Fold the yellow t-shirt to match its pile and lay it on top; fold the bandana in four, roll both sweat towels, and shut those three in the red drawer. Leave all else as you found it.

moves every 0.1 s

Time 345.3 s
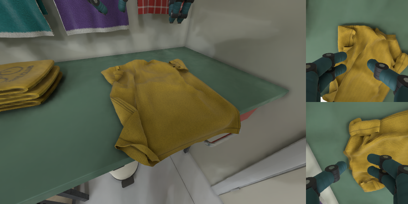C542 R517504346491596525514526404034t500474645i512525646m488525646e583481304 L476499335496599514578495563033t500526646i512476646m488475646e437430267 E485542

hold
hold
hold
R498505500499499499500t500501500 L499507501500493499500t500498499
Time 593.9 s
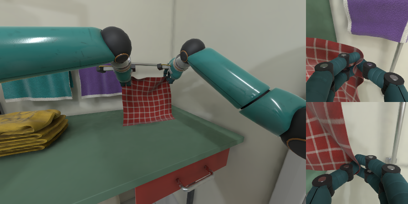C515 R520504393480534592493406533000t500497645i512504647m488502648e571524289 L471504370484535592494406534000t500507646i512497647m488498646e426498267 E486514

R497505506497500499500 L498505506498500500500
R495510512495500499500 L496510513496500499500
R494512515495499499500 L494513515496500499500
R494512515496499499500 L495513514496500499500
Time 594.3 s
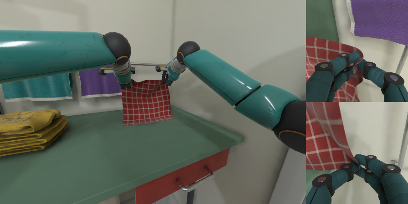C515 R519508397480539590491408538000t500497645i512504647m488503648e568521291 L470508374484539591493408538000t500507646i512497647m488498646e428498268 E486514

R495512514496500499500 L495513513496501500500
R495512513496500499500 L495512513496501500500
R494513513495500499500 L495514513495500499500
R495514513495500499500 L495514512494500499500
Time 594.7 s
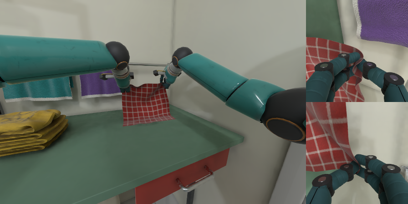C514 R516514403480545587490411544000t500497645i512504647m488503648e564517294 L467514380485545588492411544000t500507646i512497647m488498646e432496269 E486514

R495513513495500499500 L495514512494500499500
R495514512495500499500 L496514512495500499500
R495513512495500499500 L495514512495500499500
R495514512495500499500 L496514512495500499500
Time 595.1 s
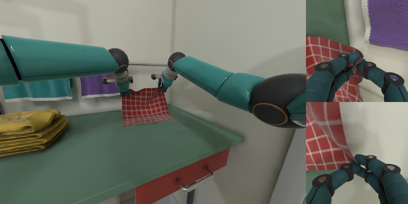C515 R514520408481552583489414551000t500497645i512504647m488503648e559511297 L465520386486552584491415551000t500507646i512497647m488498646e438494271 E486514

R495514512495500499500 L496515512495500499500
R496514511495500499500 L496514510495500500500
R497508507 L497508506
R499502502 L500502502
